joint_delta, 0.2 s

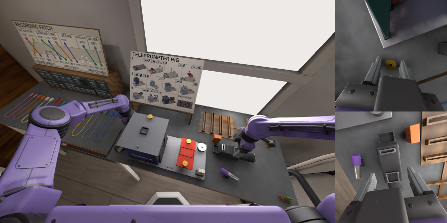R joints 149 51 -4 125 -66 -46 -25, 375 -356 914, 0 1 -100, 97 -25 -1, 76. L joints 88 29 51 61 -33 -72 -99, 555 225 821, -19 -20 -96, -70 72 -1, 44. Torso joints 820. Base. Head 0 52. Camera 126 0 1529, 62 0 -78, 0 -100 0

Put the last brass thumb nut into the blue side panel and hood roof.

L500500500500500500500460 B500500500
